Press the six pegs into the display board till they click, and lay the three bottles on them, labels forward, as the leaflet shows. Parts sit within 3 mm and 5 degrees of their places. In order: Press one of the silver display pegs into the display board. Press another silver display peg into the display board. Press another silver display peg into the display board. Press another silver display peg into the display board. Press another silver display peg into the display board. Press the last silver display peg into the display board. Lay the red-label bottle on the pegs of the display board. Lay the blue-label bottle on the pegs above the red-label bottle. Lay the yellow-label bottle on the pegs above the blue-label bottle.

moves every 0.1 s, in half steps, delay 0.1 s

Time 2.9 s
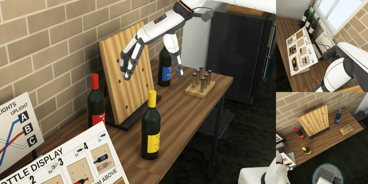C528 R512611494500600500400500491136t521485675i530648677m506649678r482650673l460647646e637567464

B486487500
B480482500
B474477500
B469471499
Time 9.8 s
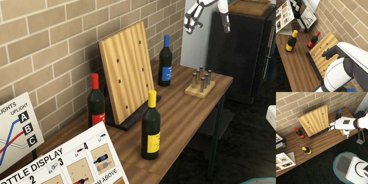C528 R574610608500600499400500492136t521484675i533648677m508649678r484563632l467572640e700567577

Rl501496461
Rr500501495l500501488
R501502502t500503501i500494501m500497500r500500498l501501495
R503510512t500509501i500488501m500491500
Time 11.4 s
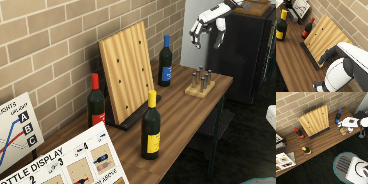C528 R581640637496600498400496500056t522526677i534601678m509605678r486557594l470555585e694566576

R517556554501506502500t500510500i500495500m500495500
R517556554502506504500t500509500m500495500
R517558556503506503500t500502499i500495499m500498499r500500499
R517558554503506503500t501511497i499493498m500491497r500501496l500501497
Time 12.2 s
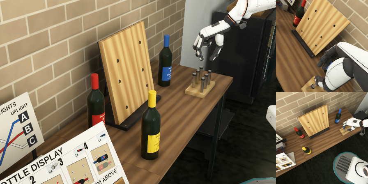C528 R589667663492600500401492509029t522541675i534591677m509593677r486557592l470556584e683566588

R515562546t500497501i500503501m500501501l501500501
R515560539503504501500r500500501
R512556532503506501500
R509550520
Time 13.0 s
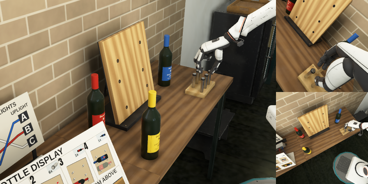C528 R592689674491600501401491514034t522539676i534594678m509594678r486557594l470556585e676569601

R499504498
R500500500
hold
hold
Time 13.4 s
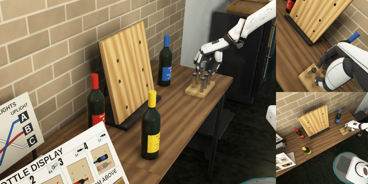C528 R592689674491600501401490514034t522539676i534594678m509594678r486557594l470556585e675569602

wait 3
R501498497
hold
R501498497
hold
hold
R491512489
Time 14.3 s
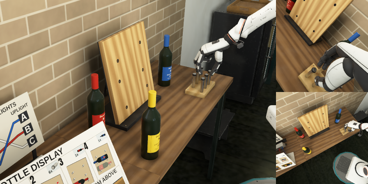C528 R592689673491600501401490514034t522539676i534594678m509594678r486557594l470556585e676569601

R481526482t500502500i500496500m500497500
R481540482t500505500i500494500m500494500
R488544488i500494499
R494540492t500504500i500494499m500494499
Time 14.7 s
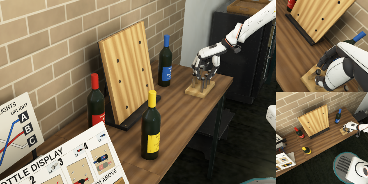C528 R589697670491600501401491514025t522543676i534589678m509589678r486557594l470556585e672570604

R498530496t500503500i500494500m500494500
R501516497t499503500i500496500m500495500
Rt499504500i500496500m500495500
Rt500504500i500495500m500495500
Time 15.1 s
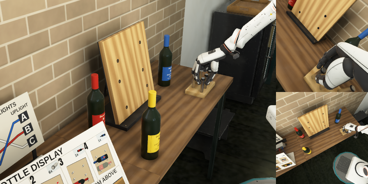C528 R589701670491600501401491514015t521546676i534583678m509583678r486557594l470556585e671571607

Rt500504500m500495500
R500500500t500499500i500495500m500499500
Rt500499500i500495500
Ri500495500m500501499
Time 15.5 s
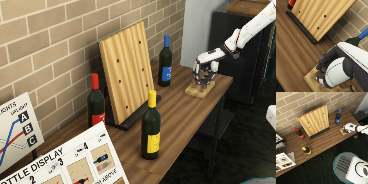C528 R589701670491600501401490514011t521546677i534578678m509580678r486557594l470556585e671571607

Rt500506499i499499499m500497499
Rt501513497i499497498m500494498r500500496l500500497
Rt501512497i499499498l501500496
Rt501512497i499496499m500494498r500500496
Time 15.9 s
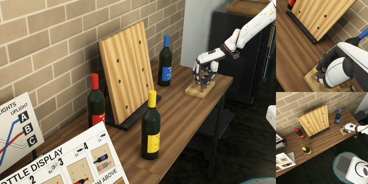C528 R589702670491600501401490514008t522549677i534577678m509580678r486557590l470556581e671571607

Rt501513496i499495498m499493497r500500496l501501496
R501494497t501513496i499494498m499492497r500500496
R501474497r500500496l500501497
R499450498m500492496r499501496l500501497
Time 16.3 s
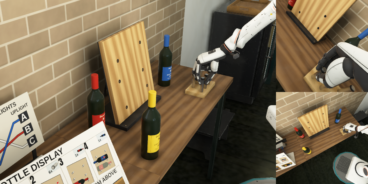C528 R589700670491600501402490514007t522549676i534577678m508579678r486557586l470557578e671571605

R492426492504498498500t500514496r499501496l500501497
R482414479508494494500r500501496l500501497
R466410460519488489500t500516495i498493498m499491496r500501497l500501497
R447420442530484485500t500518494i498493497r500501497
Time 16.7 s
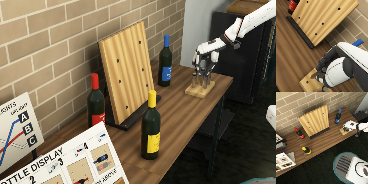C528 R585682666494599509401493509007t522550676i534577678m509579678r486558582l469558574e678567594

R433430429538480488500t500519494i498492497m499490495r499502498l500501498
R424436419542476497500
R423446416542474506500r499502499
R424454413538472512500
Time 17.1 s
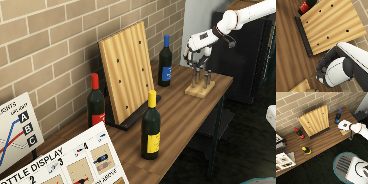C528 R567667649492591542401497488006t522550676i534576678m508579678r485560580l469559572e685566584

R424460415536470517500
R426464414535470520500
R427466412534470523500
R427468407534468524500
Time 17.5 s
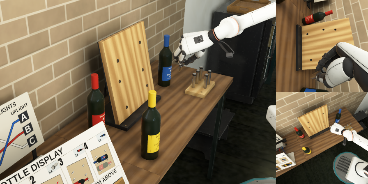C528 R551660635471576558406490467006t522550676i534576678m508579678r485560580l469559572e687566582

R429468404534468524500
R429468400533468525500
R431472405532466523500
R434474411532462523500
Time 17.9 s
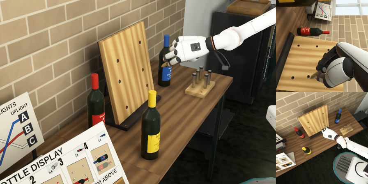C528 R535652615445552565419487443006t522550676i534576678m508579678r485560580l469559572e683566582

R433476420531460522500
R435476430528458520500
R440478445525458518500
R445482458521458513500
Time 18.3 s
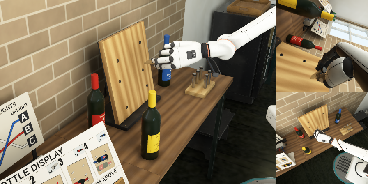C528 R517644596419526552445493417006t522550676i534576678m508579678r485560580l469559572e673567583

R443492479515464509500
R444500496511472504500t499518494m500490495r500501499
R451506508507484501500
R462506514503492501500
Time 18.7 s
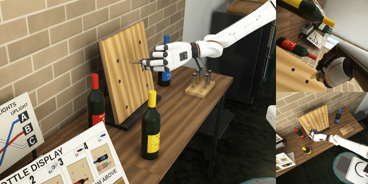C528 R505644593410521538460498408006t522550676i534576677m508579678r486561579l469559572e662570586

R478504516
R490500513
hold
hold
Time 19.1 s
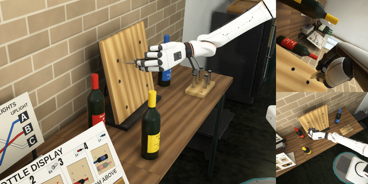C528 R503644595410521538461498408006t522550676i534576677m509579678r486561579l469559572e658571587

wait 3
R503498503
R504498505
R503498503
hold
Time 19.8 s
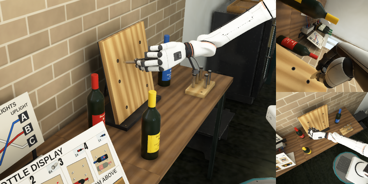C528 R503644596410521538461498408006t522550676i534576677m509579678r486561579l469559572e658571587

hold
R496498506
R488498514
R487498516t498518494i498493498m500489495
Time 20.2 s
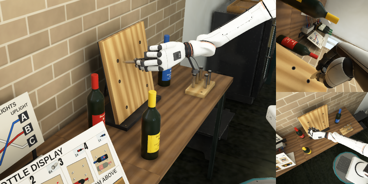C528 R501644597410521538461498408006t522550676i534576677m509579678r486561579l469559572e657572588

R490498513
R494496507
R499498503
hold
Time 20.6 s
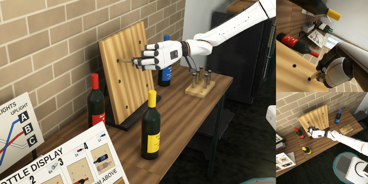C528 R499644599410521538461498408006t522550676i534576678m509579678r486561579l469559572e655572588

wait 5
R503500501
R504502505501500502500
R503506507502500504500
R501506508
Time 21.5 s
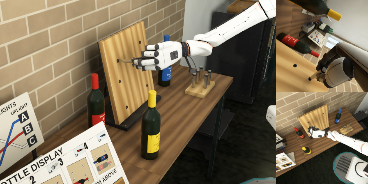C528 R500645599410519538461498408006t522550676i534576678m509579678r486561579l469559572e655572589

R496502506
R493496503
R491496499
R491496499
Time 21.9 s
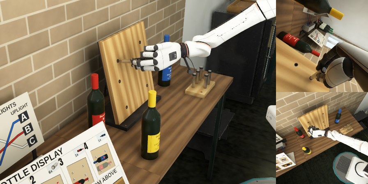C528 R497646600409519538461498408006t522550676i534576678m509579678r486561579l469559572e653573589

R491496499
R492496501
R493498503
R495498504
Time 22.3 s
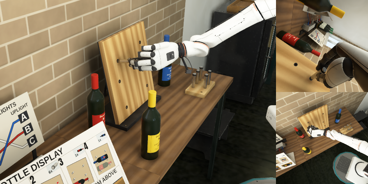C528 R495646600410519538461498408006t522550676i534576678m509579678r486561579l469559572e651574589

R499498503
Rt498517494i498494497m499488494
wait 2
R497500503t498521493i499492497m499487493
R492500508t499523492i498491497m499486493
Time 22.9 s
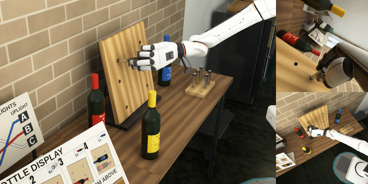C528 R495646601410519538461498408007t521550676i533576677m509579678r486561579l469559572e650574590

R489502511
R487502510t499524492m498485493
R489502509
R487502510
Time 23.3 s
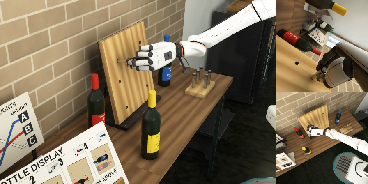C528 R493646602409519538461498408006t521550676i533576678m509579678r486561579l469559572e649575590

R485502511
R486502513
hold
R491502508
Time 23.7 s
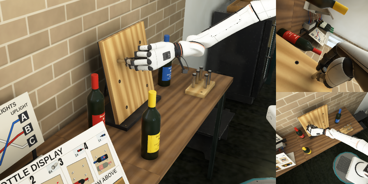C528 R492646602409519538461498408005t521551676i533576678m508579678r486561579l469559572e648576591

hold
hold
R496500506500500500500t499517494i499493497m500488494
R499500503t500506498i500498499m500496498
R501498502t500499500i500501500m500501500
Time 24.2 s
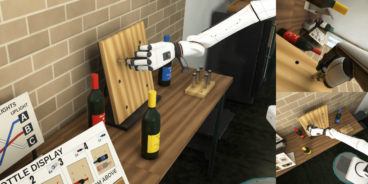C528 R492646602409519538461498408007t521550676i534576677m508579678r486561579l469559572e648576591

R503498501t500499500i499502500
R504498500t500498500i499502500m500502500
Rt500498500i500502500m500502500
Rt500495500i500507500m500507500r500499502l500499502
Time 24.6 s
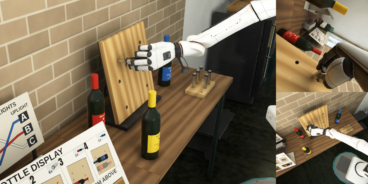C528 R492646602409519538461498408012t521548676i533579678m508582678r486561579l469559572e648575590

Rt500489500i501518501m500514500
Rt500491500i500515500m501512500r500497509l501497507
Rt500495500i500509500m501507500r500498506l501498505
Ri500501500m501501500l501498508
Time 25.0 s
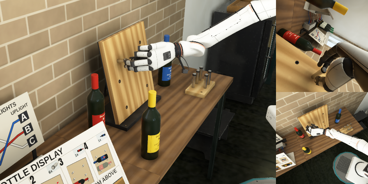C528 R492646602409519538461498408035t521538676i534595678m509595678r486558586l469556578e648575590

R506498498r500498505
R523492488l501499505
R547486478l501500503
R566482472r500500503
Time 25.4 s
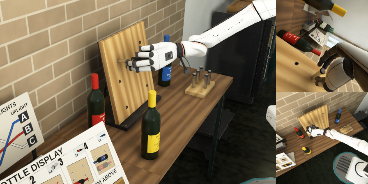C528 R499645599409519538461498408035t521538676i534594678m509594678r486556591l470555584e653573589

R576484474497502497500r500501502
R574492501488506492500r500501502
R570502535479508487500
R565512566472510481500
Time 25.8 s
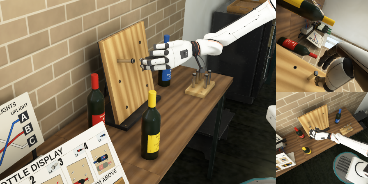C528 R514644600412526539458492410035t521538676i534594678m509594678r486557593l470556585e667568587

R564520583471514478500
R563524591470518476500
R561524591468518477500
R560524594468518477500
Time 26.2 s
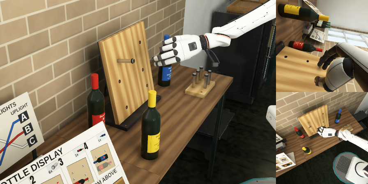C528 R528650618422549539447480418035t521538676i534594678m509594678r486557594l470556585e674567588

R560528594470520476500
R559528592470520476500
R560528594470520476500
R560530594470522476500
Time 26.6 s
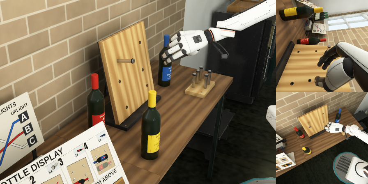C528 R543659640439572533431472433035t521538676i534594678m509594678r486557594l470556585e675567591

R562530593471522473500
R566530593470522471500
R570532596468524472500
R572536597468524472500
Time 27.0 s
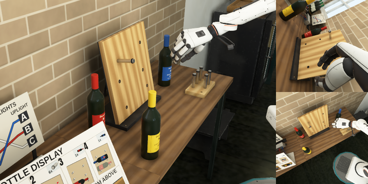C528 R557665657456587524418472450035t521538676i534594678m509594678r486557594l470556585e673569597

R572538597470524471500
R576540596470526470500
R575544590471526469500
R567550580475522472500
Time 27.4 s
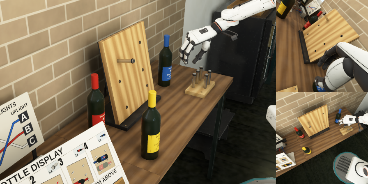C528 R574675677479597507406481471035t521538676i534594678m509594678r486557594l470556585e669573610

R555552563482518477500
R536548539489512485500
R518538516496506491500
R506524504
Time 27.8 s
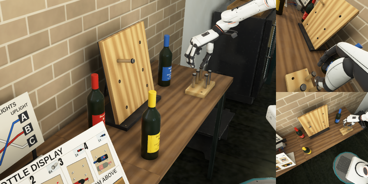C528 R583686686490600497402490481035t521538676i534594678m509594678r486557594l470556585e666577619

R503510501
R502502499
hold
hold
hold
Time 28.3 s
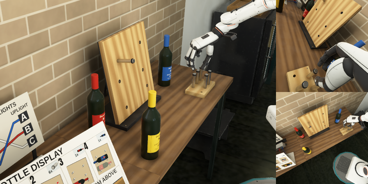C528 R583687686491600498402491481035t521538676i534594678m509594678r486557594l470556585e666577620

hold
R499498498
R498498496
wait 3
R492516492
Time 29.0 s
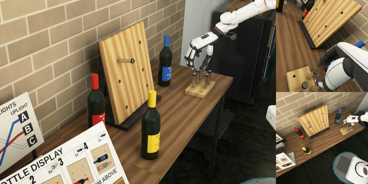C528 R582687686491600498402491481035t521538676i534594678m509594678r486557594l470556585e665577620

R486534487t500502500i500496500m500497500
R486546487t500504500i500494500m500495500
R492548491499502503500i500494499m500495500
R495544493t500503500i500494499m500495500
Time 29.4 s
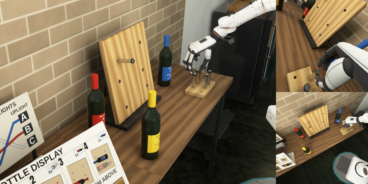C528 R580695684491600498402491481028t521541676i534590678m509591678r486557594l470556585e662580622

R498534496t500503500i500494500m500495500
R499518498t500503500i500496500m500495500
Rt500503500i500496500m500495500
Rt500504500i500495500m500495500
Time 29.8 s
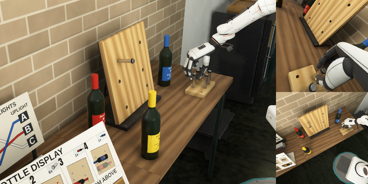C528 R579701683490599498402490482019t522544676i534584678m509585678r486557594l470556585e661581624

Rt500504500m500495500
Rt500504500i500495500m500495500
Rt500499500i500495500m500499500
Ri500495500
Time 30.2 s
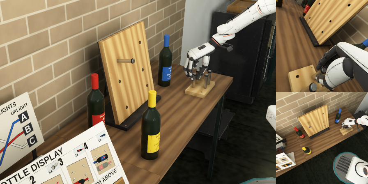C528 R579701683490599498402490482011t522547677i534578678m509580679r486557594l470556585e661581624

Rt500504499i499499499m500497498
Rt500512497i499497498m500494497r500501497l500500497
Rt501517496i498496498m499492497r500500496l501500496
Rt501515496i499495498r500500496l501501496
